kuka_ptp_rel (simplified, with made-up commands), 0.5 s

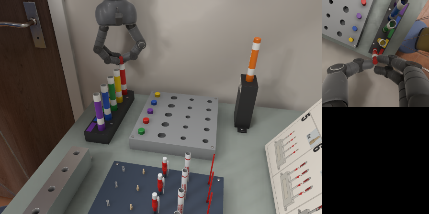R joints 117 6 -106 115 -68 19 13, 571 142 104, 0 -1 -100, -100 -9 0, 2, tips 0 -15 159, 15 12 161, -15 7 158. Torso joints 586. Camera 633 -598 418, 6 83 -55, 100 -8 -1

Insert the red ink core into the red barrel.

PTP_REL {A1 0.05, A2 -0.01, A3 0.06, A4 -0.06, A5 -0.05, A6 0.10, A7 -0.03}
GRIP(5.3)
SET_thumb({thumb_x 0.0, thumb_y -5.3, thumb_z 1.8})
SET_index({index_x 0.0, index_y 7.4, index_z 2.6})
SET_middle({middle_x 0.0, middle_y 1.4, middle_z -0.1})
